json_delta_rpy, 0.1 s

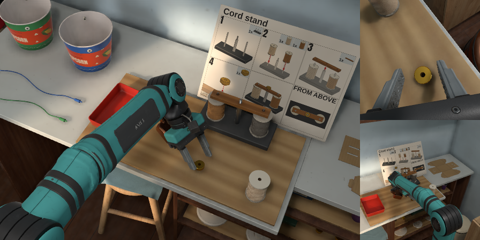R 589 49 52, 0 -60 -80, -100 0 0, 52. Camera 73 -390 1123, 42 43 -80, 72 -70 1

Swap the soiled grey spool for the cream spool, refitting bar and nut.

{"arm": {"position": {"x": 11.1, "y": 1.2, "z": 18.4}, "rotation": {"roll": 3.0, "pitch": 0.8, "yaw": 1.6}, "grip": 0.48}}
